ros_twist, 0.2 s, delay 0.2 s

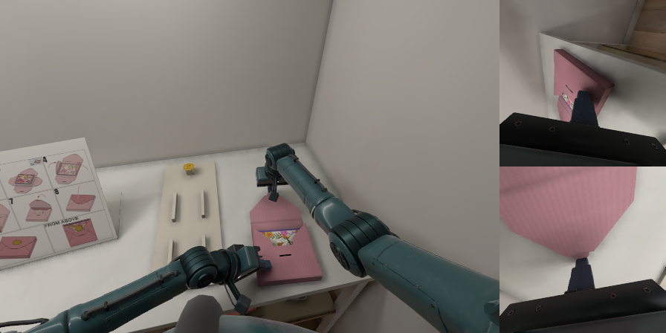R 641 -182 27, 31 -2 -95, 7 100 0, 0. L 379 -103 37, 21 -72 -66, 7 68 -73, 0. Base. Head -10 42. Camera 111 -14 627, 73 -13 -67, -17 -98 0

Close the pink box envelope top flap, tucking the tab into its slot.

right_twist: {linear: {x: -0.022, y: 0.003, z: -0.016}, angular: {x: 0.00, y: 0.00, z: 0.00}}
right_gripper: {position: 0.000}
left_twist: {linear: {x: -0.001, y: 0.000, z: 0.002}, angular: {x: 0.00, y: 0.00, z: 0.00}}
left_gripper: {position: 0.000}
cmd_vel: {linear: {x: 0.000, y: 0.000}, angular: {z: 0.00}}
head: {pan: 0.00, tilt: 0.00}
